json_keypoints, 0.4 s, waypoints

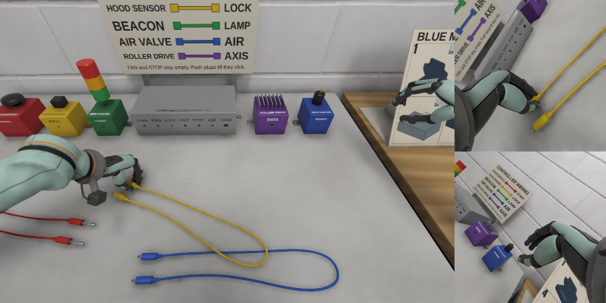R 539 -349 194, 58 28 -77, 69 33 64, 21, tips 13 23 105, 18 56 105, 3 56 105. L 488 228 13, 0 0 -100, -90 43 0, 8, tips 13 -28 105, 17 -49 106, 3 -49 105. Base. Head 0 34. Camera 191 0 442, 68 0 -73, 0 -100 0
{"right": {"points": [470.2, -383.0, 285.6, 525.2, -355.6, 180.6, 553.2, -342.0, 206.6], "thumb": [12.7, 22.8, 104.7], "index": [17.7, 55.9, 105.4], "middle": [3.4, 55.9, 105.4]}, "left": {"points": [487.6, 228.6, 132.8, 474.8, 234.3, 12.8, 500.4, 222.1, 12.9], "thumb": [12.6, -28.3, 104.6], "index": [17.4, -49.2, 105.6], "middle": [3.2, -49.3, 105.2]}, "base": [0.0, 0.0, 0.000], "head": [0.000, 0.602]}

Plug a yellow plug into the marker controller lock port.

{"right": {"points": [470.2, -383.0, 285.7, 525.1, -355.6, 180.6, 553.2, -342.0, 206.8], "thumb": [12.6, 22.5, 104.8], "index": [17.7, 56.0, 105.8], "middle": [3.4, 56.1, 105.5]}, "left": {"points": [498.9, 219.2, 179.3, 491.2, 224.4, 59.2, 507.9, 213.4, 59.3], "thumb": [13.5, -41.7, 100.2], "index": [16.9, -40.9, 102.4], "middle": [3.2, -44.3, 103.2]}, "base": [0.1, -0.2, 0.000], "head": [0.000, 0.600]}
